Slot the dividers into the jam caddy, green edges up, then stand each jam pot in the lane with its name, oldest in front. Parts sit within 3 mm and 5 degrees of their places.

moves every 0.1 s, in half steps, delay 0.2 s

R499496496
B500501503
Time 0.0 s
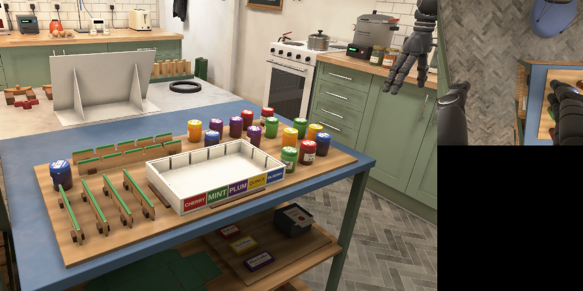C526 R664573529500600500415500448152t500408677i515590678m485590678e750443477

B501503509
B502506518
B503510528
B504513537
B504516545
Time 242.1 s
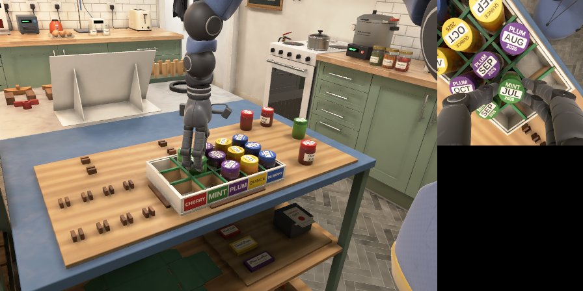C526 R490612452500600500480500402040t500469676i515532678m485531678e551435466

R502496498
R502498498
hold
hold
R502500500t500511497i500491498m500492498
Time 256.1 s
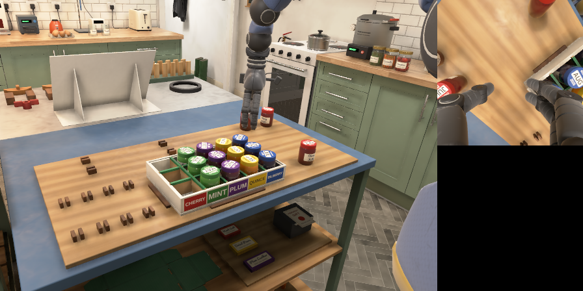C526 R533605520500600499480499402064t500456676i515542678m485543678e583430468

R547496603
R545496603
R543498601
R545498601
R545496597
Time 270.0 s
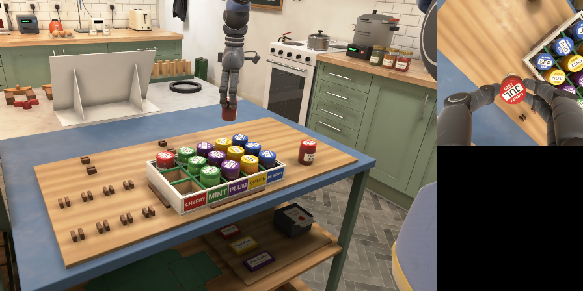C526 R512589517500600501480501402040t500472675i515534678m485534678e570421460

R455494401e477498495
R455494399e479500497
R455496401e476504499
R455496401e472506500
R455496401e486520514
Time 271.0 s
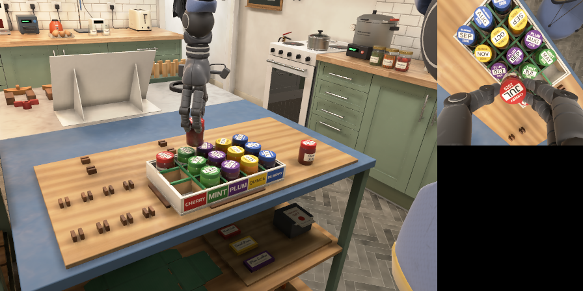C526 R486589464500600501480501402040t500472675i515534678m485534678e561420458

R468508425e454518500
R482522454
R493536479
R499536494
R502528498
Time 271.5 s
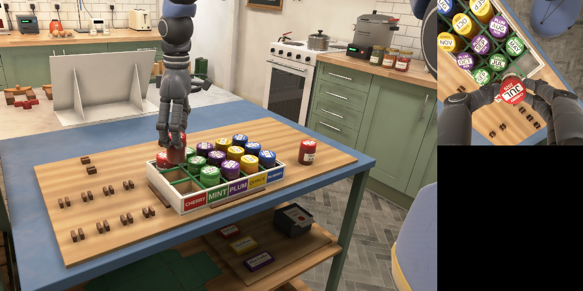C526 R476592444500600501480501402040t500472675i515534678m485534678e549422456

R502512498
hold
hold
hold
R502510502
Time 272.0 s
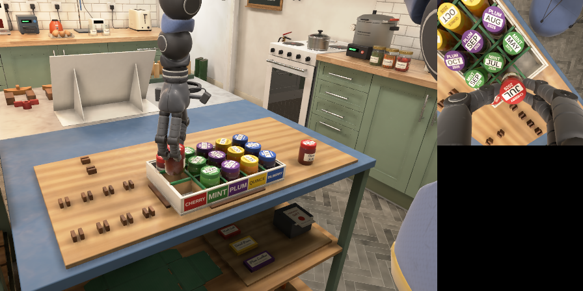C526 R476599443500600500480500402040t500472675i515534678m485534678e545427459

R501526504
R502536504e476532515
R502538500e474532513
R502536498e478534515
R502530498e482534514
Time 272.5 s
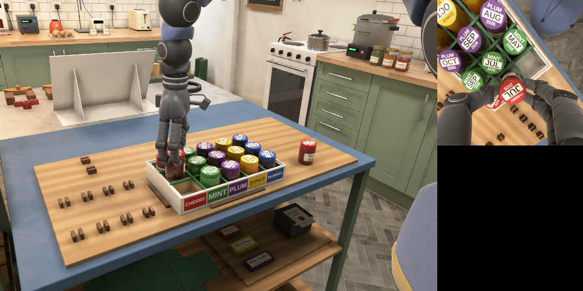C526 R476606444500600500480500402040t500472675i515534678m485534678e541432462

R504520498
R504512498
R502504498
R502500498
R502498498
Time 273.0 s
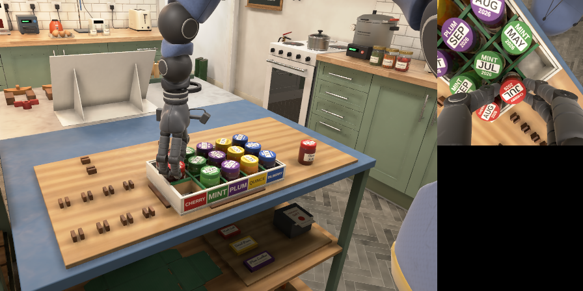C526 R476613444500600500480500402040t500472675i515534677m485534678e538437464

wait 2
R502500498t500510497i500492498m500492498
R502502498t500501500i500499500m500499500
R502500498t500498500i500502500m500502500
R502496498t500497500i500503500m500503500
R502480498t500497500i500504500m500504500
R504462499t500489500i500508500m500508500
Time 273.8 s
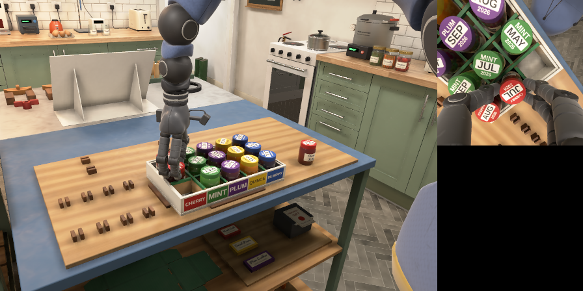C526 R476613444500600500480500402043t500470676i515535677m485535678e538437464

R510458501t500489500i500508500
R519464506t500490501i500504501m500504501e521478493
R545478518e536482499
R571490533m500499500e556488509
R588498541e566490514
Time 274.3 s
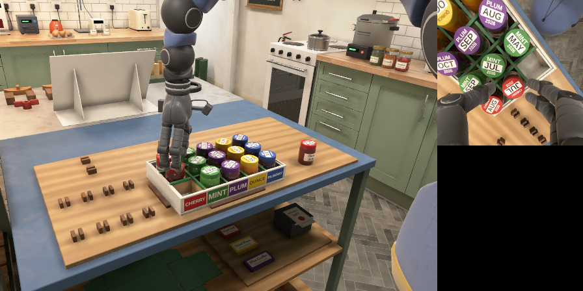C526 R478606445500600500480500402062t500458676i515543678m485543678e543432462

R596498544e568486509
R601496546e565484504
R599496546e560482498
R599496546e556482495
R599498546e552482493
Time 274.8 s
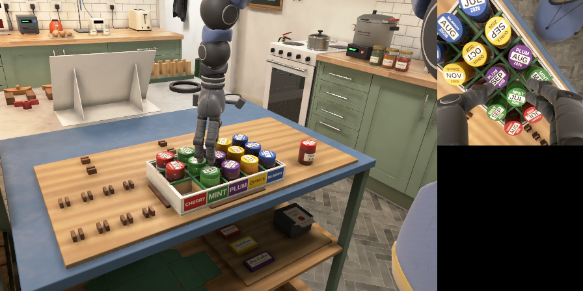C526 R500605456499600500480500402064t500456677i515542678m485542678e562426463

R601498546e549484492
R599498546e545484490
R597496546
R597496546
R599496546
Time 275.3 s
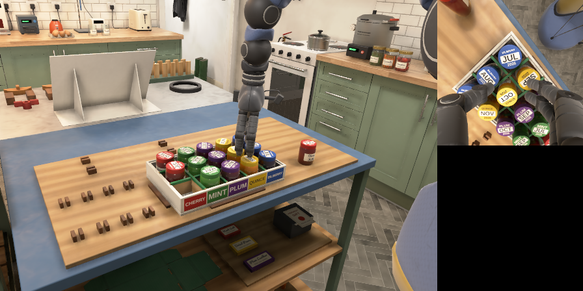C526 R527605469499600500480500402064t500456677i515542678m485542678e577420460

R601498546
R599498546e528496496
R597496546
R594496544
R590498541
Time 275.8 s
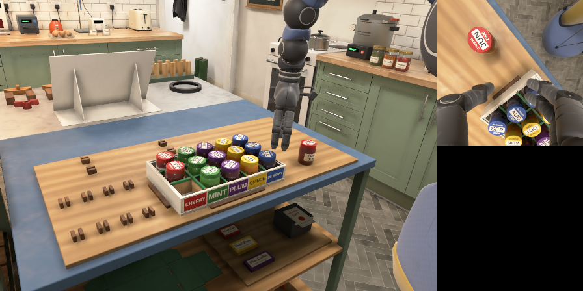C526 R553605481500600500480500402064t500456677i515542678m485542678e589416456

R577498534
R556498525
R534500514
R517502506
hold
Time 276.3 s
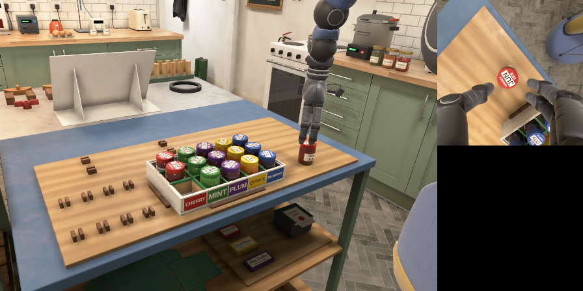C526 R575605492500600500480500402064t500456677i515542678m485542678e597415455

hold
hold
hold
hold
hold
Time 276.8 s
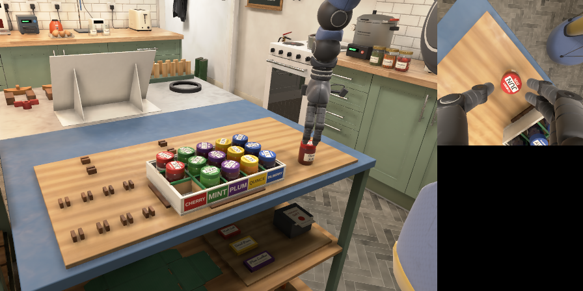C526 R577605493500600500480500402064t500456677i515542678m485542678e597415455

R500498500
hold
R500498498
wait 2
R500506498t500504500i500495500m500496500
R499518496t500505500m500495500
R499526496t500505500i500495500
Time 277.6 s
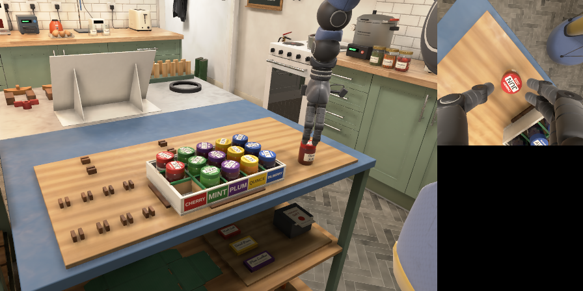C526 R577606493500600500480500402063t500457677i515542678m485542678e597416456

R502528498t500505500i500494500m500495500
R502524498t500505500i500494500m500495500
R499520496t500505500i500494500m500495500
R500512498t500506500i500494500m500495500
R502506498t500506500i500499500m500495500
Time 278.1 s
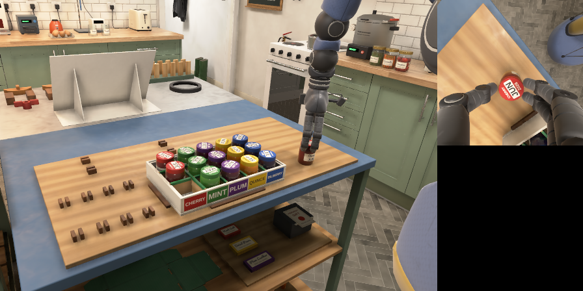C526 R577614493500600500480500402047t500464677i515533678m485534678e596422461

Rt500501500m500495500
Rt500502499i500498499m500499500
Rt500509497i500491497m500494498
Rt500518494i500485496m500489496
R500494498t500523492i500482495m500484495
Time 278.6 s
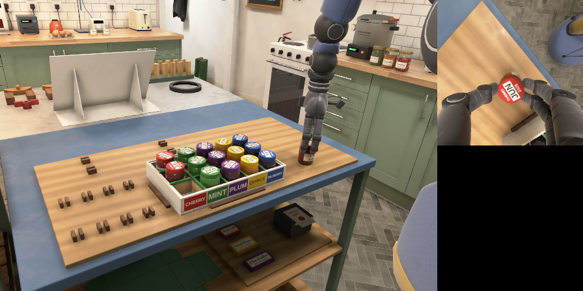C526 R577614492500600500480500402043t500466677i515533678m485531678e596422462

R500486498m500485496
R499464496
R497440494t500521493
R482416484e496446450
R464406472e490440441
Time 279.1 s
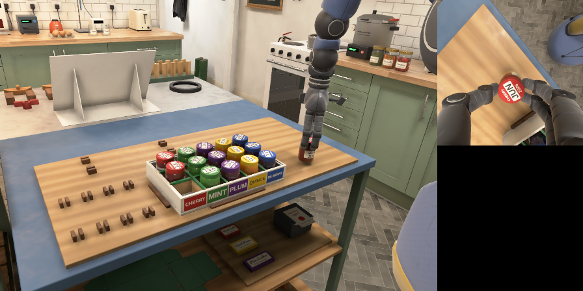C526 R577610492500600500480500402040t500469676i515531678m485530677e596420460

R444418459e483448450
R427438449e477464465
R416462442e471482481
R411476437e475494493
R409488435e512520519
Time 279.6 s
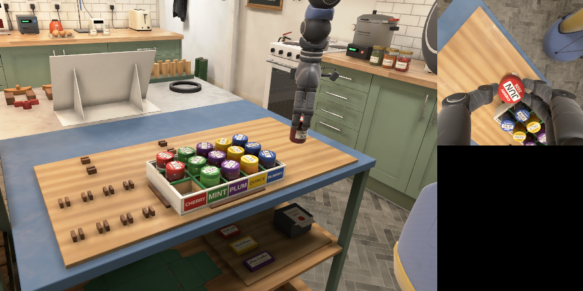C526 R562591483500600501480501402040t500469676i515531678m485530677e594404444

R411494435e552548548
R413496437e557566563
R411496435e511554555
R407496435
R407496431
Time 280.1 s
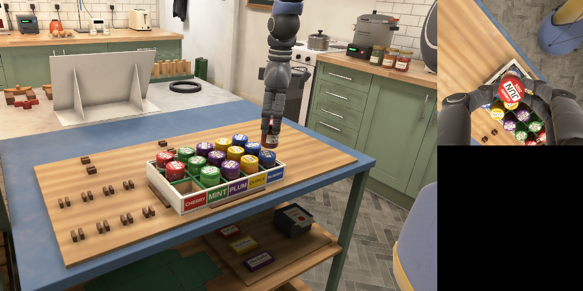C526 R535589464500600500480500402040t500469676i515531678m485530677e598412452

R409496433
R409496433
R411496435e424528524
R413496435e419526516
R411496435e419526514
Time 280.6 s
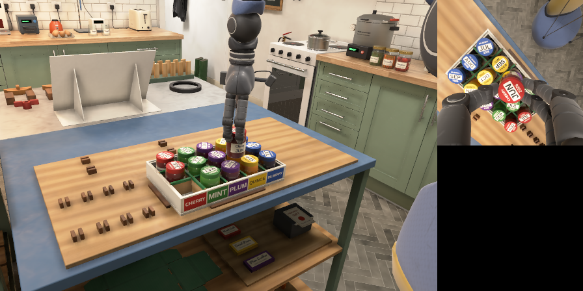C526 R512589449501600501480501402040t500469676i515532678m485530677e584417458

R413498437e419528510
R422500441e422526506
R435506450e430526505
R457520467e445532511
R482536484e460538519
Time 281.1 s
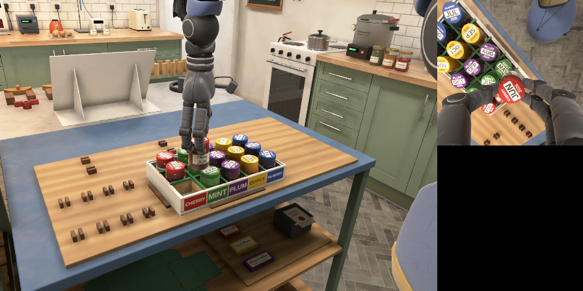C526 R489590433501600501480501402040t500469676i515532678m485530677e561422460

R497538494e475538521
R502528500e484530516
R502514498
hold
hold
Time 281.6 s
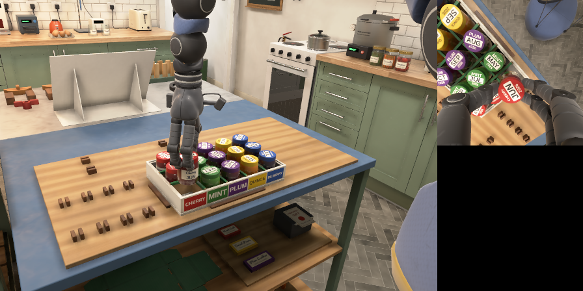C526 R484599430500600500480500402040t500469676i515531678m485530677e549429462

hold
hold
hold
R504496499
hold
hold
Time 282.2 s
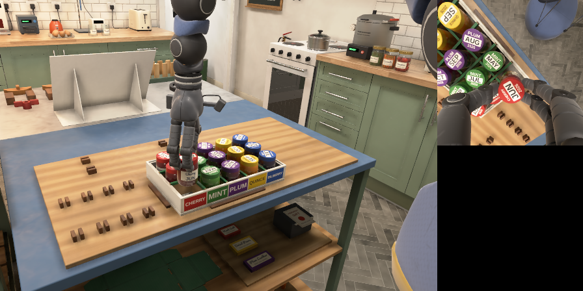C526 R484599430500600500480500402040t500469676i515531678m485530677e549430463

hold
R502510498
R502526498
R504536498
R502536498
R502536498
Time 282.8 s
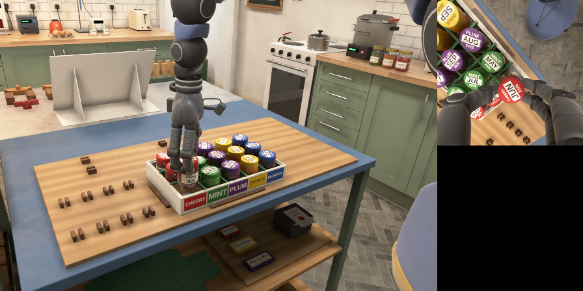C526 R485602430500600500480500402040t500469676i515531678m485530677e548432464

R502530498e479530511
R503520496e485522508
R503512496e493516507
R502504498
R502500500
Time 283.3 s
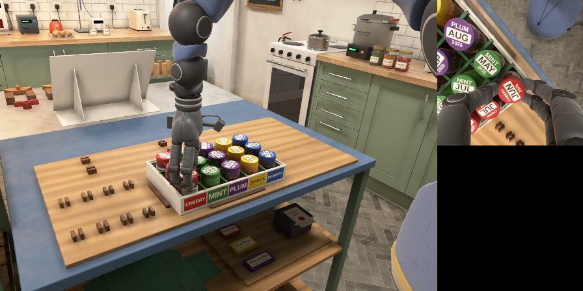C526 R485612430500600500480500402040t500469676i515531678m485530677e542440467

R502498498
R502498498
hold
hold
hold
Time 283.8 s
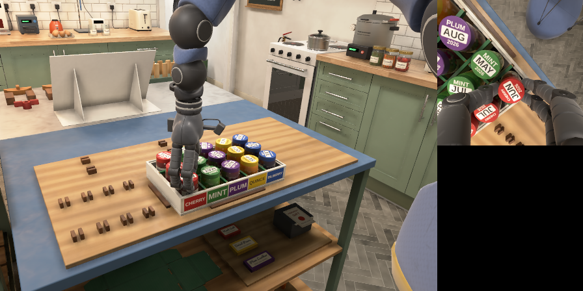C526 R485613430500600500480500402040t500469676i515531678m485530677e541440467

R502498498t500511497i500491498m500492498
Rt500501500i500499500m500499500
Rt500499500i500502500m500502500
R502492498t500498500i500503500m500503500
R502472498t500497500i500504500m500504500
R503450496t500492500i500508500m500508500
R512426484t500485500i500513500m500514500e538450479
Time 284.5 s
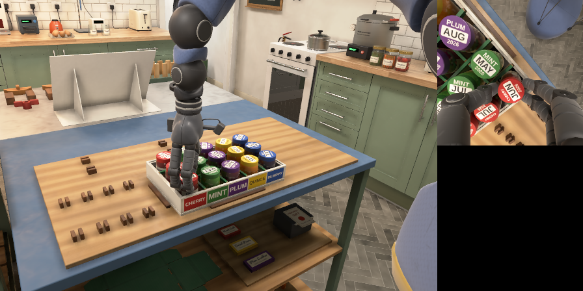C526 R485612430500600500480500402045t500466676i515534678m485533678e543439467

R522412469m500513500e545438472
R527424460i500508500e537448475
R527452460
R520476471
R512488484
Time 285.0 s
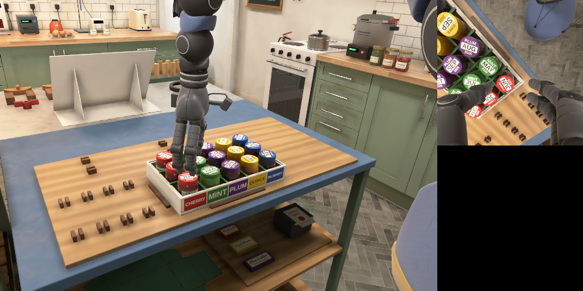C526 R489594423499600500480500402073t500451676i515547678m485547678e553425460

R505492491
hold
hold
hold
hold
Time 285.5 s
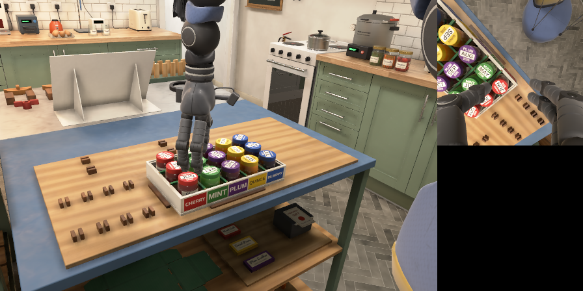C526 R491592420500600500480500402074t500451676i515548678m485547678e553424459

hold
hold
hold
hold
hold
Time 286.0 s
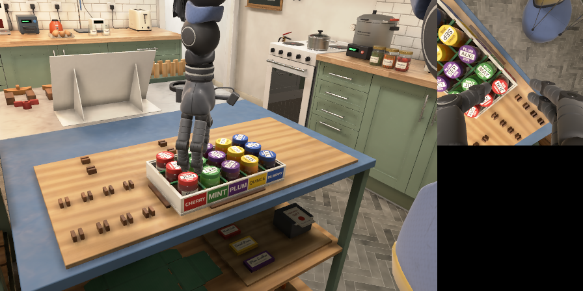C526 R491592420500600500480500402074t500451676i515548678m485547678e553424459

hold
hold
hold
hold
hold
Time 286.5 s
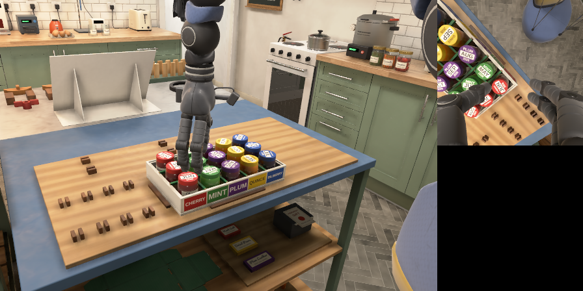C526 R491592420500600500480500402074t500451676i515548678m485547678e553424459

done
